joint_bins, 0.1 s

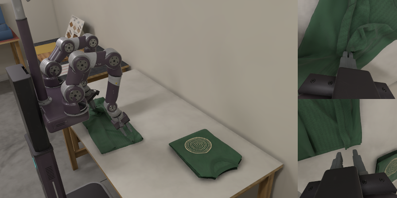R joints 8 23 61 112 0 -36 -94, 320 -224 94, 34 -5 -94, 94 -5 35, 30. L joints 5 47 35 128 -1 -44 112, 285 208 71, 24 2 -97, 87 45 22, 2. Torso joints 822. Base. Camera -291 -1532 1137, 44 74 -50, 84 -54 -6

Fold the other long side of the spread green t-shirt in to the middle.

128 128 128 128 128 128 128 82 128 128 128 128 128 128 128 0 128 128 128 128
